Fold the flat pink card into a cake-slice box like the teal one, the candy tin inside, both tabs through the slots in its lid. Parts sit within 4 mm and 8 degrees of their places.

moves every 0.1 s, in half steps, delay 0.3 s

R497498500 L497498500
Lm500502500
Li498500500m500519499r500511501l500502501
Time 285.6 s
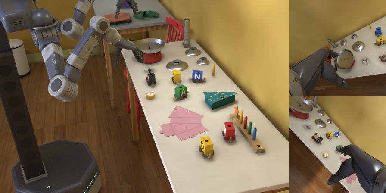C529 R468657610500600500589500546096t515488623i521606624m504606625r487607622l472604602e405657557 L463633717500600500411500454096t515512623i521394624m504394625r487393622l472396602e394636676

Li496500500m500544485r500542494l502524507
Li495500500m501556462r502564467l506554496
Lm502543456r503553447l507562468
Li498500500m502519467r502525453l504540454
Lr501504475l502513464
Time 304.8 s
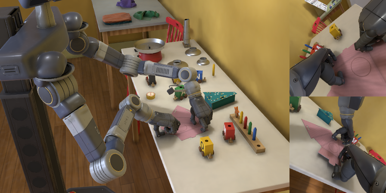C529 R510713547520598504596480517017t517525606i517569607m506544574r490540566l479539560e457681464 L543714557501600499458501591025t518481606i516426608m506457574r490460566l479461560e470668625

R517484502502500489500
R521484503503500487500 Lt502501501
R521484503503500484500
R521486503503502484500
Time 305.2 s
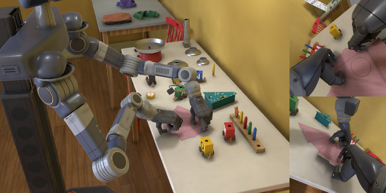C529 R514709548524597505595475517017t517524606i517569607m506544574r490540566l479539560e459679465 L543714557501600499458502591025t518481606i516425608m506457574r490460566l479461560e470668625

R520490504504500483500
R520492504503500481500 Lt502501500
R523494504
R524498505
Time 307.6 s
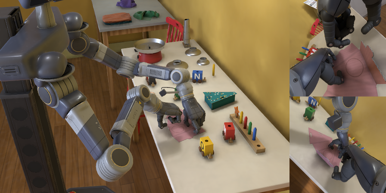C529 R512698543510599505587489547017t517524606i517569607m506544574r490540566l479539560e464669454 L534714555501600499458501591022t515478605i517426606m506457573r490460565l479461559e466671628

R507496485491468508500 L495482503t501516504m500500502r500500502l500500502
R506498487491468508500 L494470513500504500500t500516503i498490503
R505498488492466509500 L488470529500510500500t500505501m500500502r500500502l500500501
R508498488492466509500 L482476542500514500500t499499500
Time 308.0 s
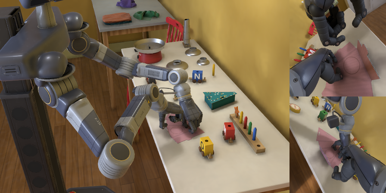C529 R512696539502600500571499570017t517524606i517569607m506544574r490540566l479539560e467657447 L531714554500600500458500591019t517477606i517429607m506457572r490460564l479461559e464672629

R509498489493468508500 L477484551500518500500
R509502492496468505500e515480505 L473490553500520500500
R513508498502466501500 L466496539500518500500
R514512502506466500500 L458502524500518500500e477504520
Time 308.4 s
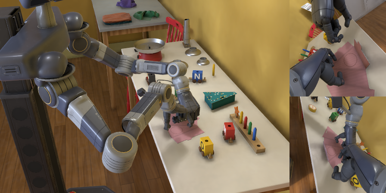C529 R513696537497600494554507584017t517524606i517569607m506544574r490540566l479539560e470652446 L529709561501600500466500594025t516482607i516426607m506457574r490460566l478461559e463671632

R516514503507466498500 L452506509500516500500e478508516
R517512504508466497500 L449508501502514501500e477512509
R517514504508466497500 L450510497502512501500e476514503
R517516504510466498500 L456512496500512500500e476514503
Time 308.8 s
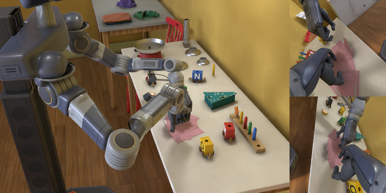C529 R517698536497600495531506595017t517524606i517569607m506544574r490540566l479539560e472650448 L521708569501600500479500598025t516481606i516426607m506457574r490460566l478461559e457672638

R519516506510466498500 L467512498500508500500
R519518506507466498500 L480514499499506502500
R521524510508468499500 L492516501
R521532513510468501500 L497516500
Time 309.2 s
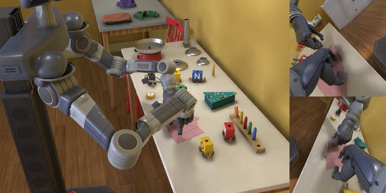C529 R522702538499600502502498600017t517524606i517569607m506544574r490540566l479539560e474654453 L510711568501600500489500599024t516481606i516426607m506457574r490460566l478461559e450676640

R518536513508472499500 L497514500
R514534512508478499500 L497512500
R506526505506486500500 L497512500
R502516501 L497514500
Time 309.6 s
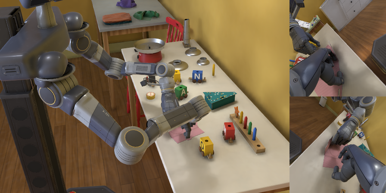C529 R526707540498600508481492598017t517524606i517569607m506544574r490540566l479539560e477657460 L509714568500600499490501600024t516481606i516426607m506457574r490460566l478461559e449677639

R501508498498500499500 Lt501500501
L498514499502500501500i500500502
Lt501501501
L497514500
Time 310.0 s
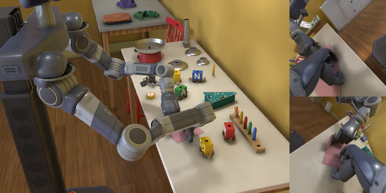C529 R527712541497599511472489595017t517524606i517569607m506544574r490540566l479539560e479659466 L509714569501600499490501599024t516480606i516426607m506457574r490460566l478461559e449677639

hold
Li499499502
Li499498503
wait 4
Li499497503
hold
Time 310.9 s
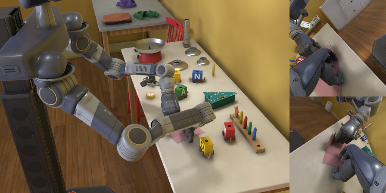C529 R528712541497599510473489596017t517524606i517569607m506544574r490540566l479539560e479659466 L509714568501600499490501599024t516481606i517426607m506457574r490460566l478461559e449677639

hold
R500494500 L497508500t501501502
R500486500 L497500500i499496504
R501478498e508484497 L501488498
R503476497500498500500 L505478494501498498500
R508488494 L508480491501496498500t500500499i500499500
R511502494500496500500 L509492489500496500500i500502498
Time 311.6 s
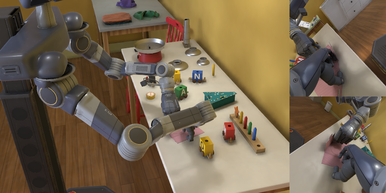C529 R528711541497599510473489596017t517524606i517569607m506544574r490540566l479539560e480658465 L509714568500600500490500599025t517481608i516426609m506457574r490460566l478461559e449677639

R510514495 L507506492t499499499i501503497
R505520497 L503514497500498500500
R501516498 L497514500
R500508500 L497514500
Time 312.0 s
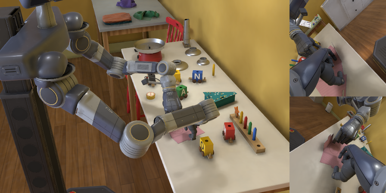C529 R530709540497599510470489595017t517524606i517569607m506544574r490540566l479539560e481656466 L511711566500600500488500599026t517481607i516424609m506457574r490460566l478461559e452676639

L499512502
L499512502
L499514502t501500500
L499514502
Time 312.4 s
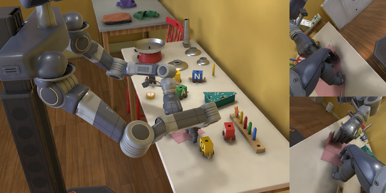C529 R531712540497599510470489595017t517524606i517569607m506544574r490540566l479539560e481657468 L512714566500600500487500599024t516480607i517426607m506457574r490460566l478461559e451677638

hold
hold
R501502498499498502500 Lt501501501i499500502
R504506495499496502500
R503506497
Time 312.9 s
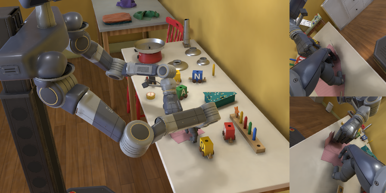C529 R531712540497599510470489595017t517524606i517569607m506544574r490540566l479539560e481657468 L512714566501600500487500599024t516480606i517425606m506457574r490460566l478461559e451677638

R500506500
R499508502 L499514502i499499503
R497506503
R496502507
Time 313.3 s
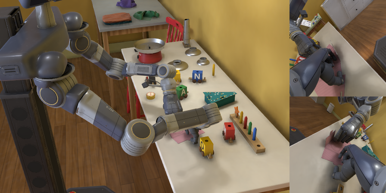C529 R531713539496599510469490594017t517524606i517569607m506544574r490540566l479539560e482656469 L512714566501600500487500599025t516481606i517426607m506457574r490460566l478461559e451677638

R494502510
R491502513
R491502513 Lt501500501i499498503
R493500508t500500501
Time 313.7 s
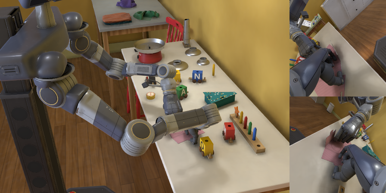C529 R531714540496599509469490594017t517524606i517569607m506544574r490540566l479539560e482657470 L512714566501600500487501599025t516481606i517426607m506457574r490460566l478461559e451677638

R496498505
R497492503
R499486502
R499480502 Li499497503
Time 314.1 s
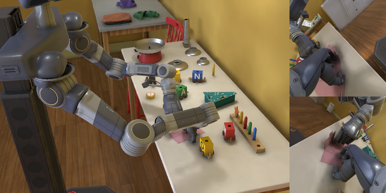C529 R530714542496600509469490594017t517524606i517569607m506544574r490540566l479539560e482657470 L512714566501600499487501599025t516481606i516426607m506457574r490460566l478461559e451677638

R497480503
R496482505e504488495
R496482505
R496482507509500502500
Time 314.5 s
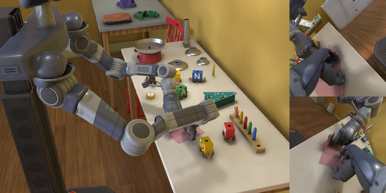C529 R529711543496599509469490594017t517524607i517569607m506544574r490540566l479539560e482657469 L512714566501600499487501599024t516481606i516426607m506457574r490460566l478461559e451677638

R496482507519500506500 Li499497504
R495484506522500508500
R495488506519500506500
R500500500504500501500
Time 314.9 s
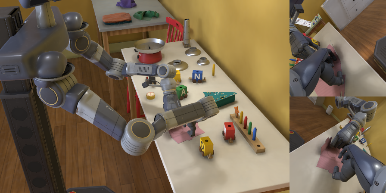C529 R529707544495599514469485594017t517524607i517569607m506544574r490540566l479539560e482655468 L512714566501600499487501599024t516481606i516426607m506457574r490460566l478461559e451677638

R504512493491500498500 Lt502500501i499496504
R505518491487500497500
R506518490490500496500 Li498495503
R510510482493500496500 Lt502500500
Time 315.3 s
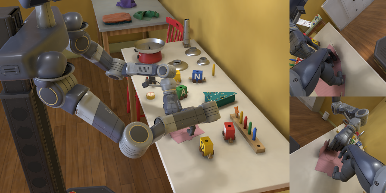C529 R528705545492597522469477592017t517524607i517569607m506544574r490540566l479539560e481658468 L512714566501600499487501599024t517481606i517426607m506457574r490460566l478461559e451677638

R515502479
R531510492502510501500
R544522514506520502500e513498527
R539524526506522502500 Lt502501501
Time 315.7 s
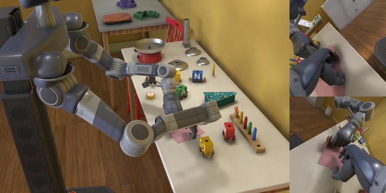C529 R530708542495599515469484594017t517524607i517569607m506544574r490540566l479539560e482657469 L512714566501600499487501599024t517481606i516426607m506457574r490460566l478461559e451677638

R527516524504520498500 Li498495504
R511510515503514500500
hold
Li498494504
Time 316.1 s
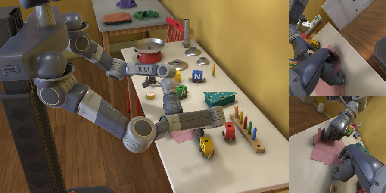C529 R538712545495598519482480596017t517524607i517569607m506544574r490540566l479539560e483657473 L512714566501600499487501599024t518480606i516426607m506457574r490460566l478461559e451677638

R500500500
hold
Rt500500499
R498498499
R497496497498498499500 Li498493504
R492494493497494497500
R483494486494490498500
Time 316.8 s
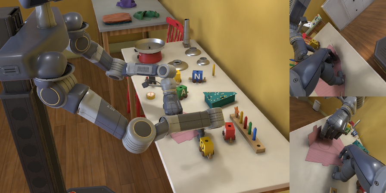C529 R540713546496598520486479597017t517524607i517569607m506544574r490540566l479539560e483658474 L512714566501600499487501599024t518481606i516426607m506457574r490460566l478461559e451677638

R476494479491484498500
R470500477490482499500
R471504478490482499500t500500501 Li498493504
R478506486493488499500
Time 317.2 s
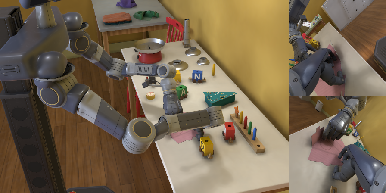C529 R537712543497599517480483597017t517524606i517569607m506544574r490540566l479539560e483657471 L512714566501600499487501599024t518480606i516426607m506457574r490460566l478461559e451677638

R487506494496494499500 Lt502502501
R493508499497496500500
R497510503 Li498492504
R496506507500500500500 Lt501502501
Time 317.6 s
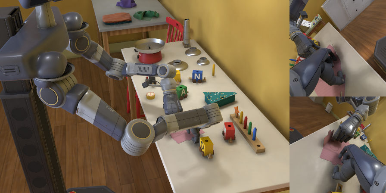C529 R532713540496599511470489595017t517524607i517569607m506544574r490540566l479539560e482657469 L512714566501600499487501599024t518480606i516426607m506457574r490460566l478461559e451677638

R494502510
R491502513
R490502515
R491502513
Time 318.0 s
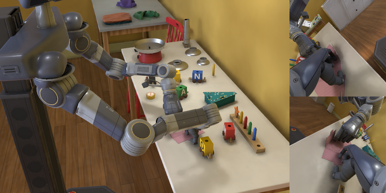C529 R531714540496600509468490594017t517524606i517569607m506544574r490540566l479539560e482657470 L512714566501600499487501599024t518481606i516426607m506457574r490460566l478461559e451677638

R494500510t501501499
R495492509t501502499 Li498491504
R495486509
R494480510t502503498e504488495
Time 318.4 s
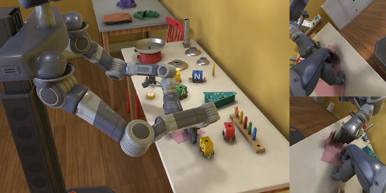C529 R530714541497600509469491595019t516523607i517569607m506544574r490540566l479539560e482657470 L512714566501600499487501599025t518481606i516426607m506457574r490460566l478461559e451677638

R492478512t502504497
R491480513t502505497
R491484513502500501500 Li498490504
R491484513510500504500t502505498
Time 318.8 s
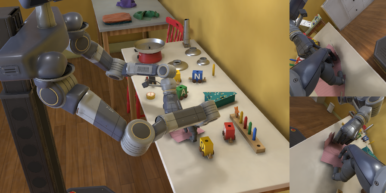C529 R530712542497600509469490594020t516522608i517569607m506544574r490540566l479539560e482656469 L512714566501600499487501599025t518481606i516426607m506457574r490460566l478461559e451677638

R490484515519500506500t502505498
R490486515522500508500t501505499
R491490513520500507500 Li497490504
R496504505506500502500t501503501
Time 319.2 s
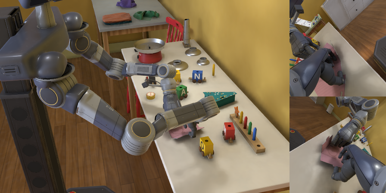C529 R529707543496599512469487594018t517523606i517569607m506544574r490540566l479539560e482655468 L512714566501600499487501599025t518481606i516426607m506457574r490460566l478461559e451677638

R501516496491500498500
R502522494489500498500t501501502 Lt500502500
R502522494491500498500
R505516488494500498500t501500503
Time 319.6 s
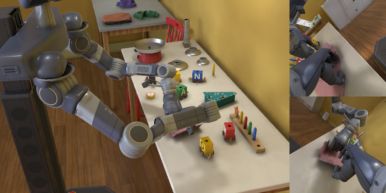C529 R528705545492597523469476592015t517526603i517569607m506544574r490540566l479539560e481658468 L512714566501600499487501599024t518481606i516426607m506457574r490460566l478461559e451677638

R512508486496500499500 Lt501502501
R530514496500510500500t500500502
R545522512504520501500t499498500e511498528 Lt502502501
R539524523507522501500e509502526
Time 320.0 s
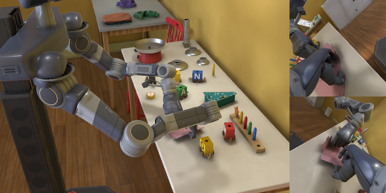C529 R530708542494599516469483594015t517526605i517569607m506544574r490540566l479539560e482657468 L512714566501600499487501599024t518481606i516426607m506457574r490460566l478461559e451677638

R529516525506520500500
R513508516503514500500 Lt501503500
hold
Li497491505
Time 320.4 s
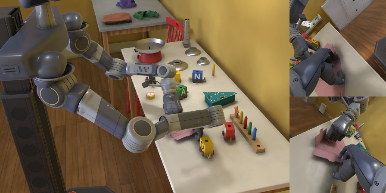C529 R538713545496598519482480596017t517525606i517569607m506544574r490540566l479539560e483657474 L512714566501600499487501599025t518481606i516425607m506457574r490460566l478461559e451677638

hold
hold
R495500509500502500500 Lt501502500
R490500518
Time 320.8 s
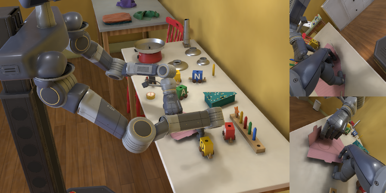C529 R540713546497598520486480597017t517525606i517569607m506544574r490540566l479539560e483658474 L512714566501600499487501599025t519481606i516425607m506457574r490460566l478461559e451677638

R491494516500504500500 Lt502501500i498491504
R494486510500506500500
R495484509503506500500
R494484510506508500500
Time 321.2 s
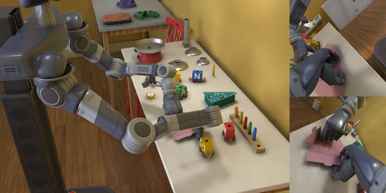C529 R538713548497598520487480597017t517524606i517569607m506544574r490540566l479539560e483658473 L512714566501600499487501599026t519482606i516425608m506457574r490460566l478461559e451677638

R493482515510510501500
R493482518516514500500
R490486518518516500500 Lt501500499
R490488518518516500500
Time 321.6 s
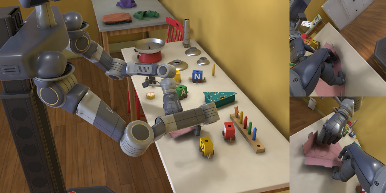C529 R537709551498597524494476597017t517524606i517569607m506544574r490540566l479539560e481660470 L512714566501600499487501599026t520482606i516425608m506457574r490460566l478461559e451677638

R491488516518516500500
R491490516518514500500
R491494516511512499500e484516491
R490498518503510500500
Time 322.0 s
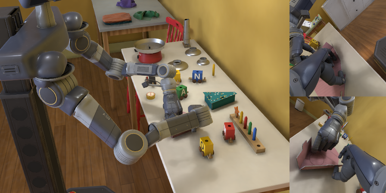C529 R535706556502593537505463593017t517524607i517569607m506544574r490540566l479539560e475666467 L512714566501600499487502599025t520481606i516425607m506457574r490460566l478461559e450677638

R490500515
R492502512
R503502497490504502500 Li498492504
R513502482482508503500
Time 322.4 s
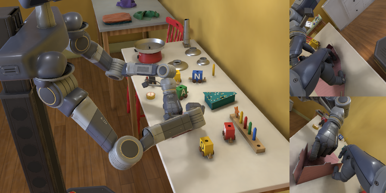C529 R534705560505591541512458590017t517524606i517569607m506544574r490540566l479539560e472669466 L512714566501600498487502599025t520481606i516425607m506457574r490460566l478461559e450677638

R518504473476512503500
R519506472475516505500 L498514499t499502501i498490504
R522504469475520505500 L498508499t498503501
R524498466476522506500e522454487 L497500500t497503501i498489504
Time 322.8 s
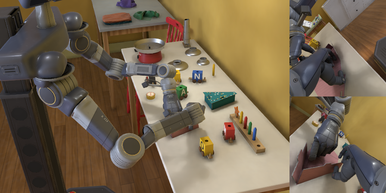C529 R535705557505594533516467593017t517524606i517569607m506544574r490540566l479539560e474666465 L512714566501600498487502599025t520481606i516425607m506457574r490460566l478461559e450677638

R524484466478526507500e525444487 L500488503t497502501
R519472469481526507500 L501478511t497500500
R498470477486520507500 L503476527498502499500t498499500i500502499e501486517
R476470485491516508500 L506480545496502499500t499497499i501507497
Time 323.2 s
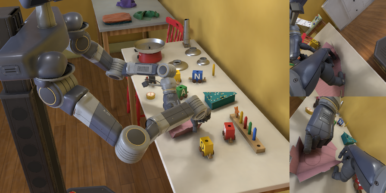C529 R540706550504599514532486594017t517524606i517569607m506544574r490540566l479539560e478657462 L512713567500600499487501599032t518484607i515418610m506457574r490460566l478461559e451677638

R461464484492520512500 L509488560496502499500i501509497
R449460482493526515500 L514496570494502500500i501507498
R445460484491528513500 L517498573494502500500i500501500
R441466489491528513500 L515498571496504499500t501495499i501504499m500500499r500500499l500500499
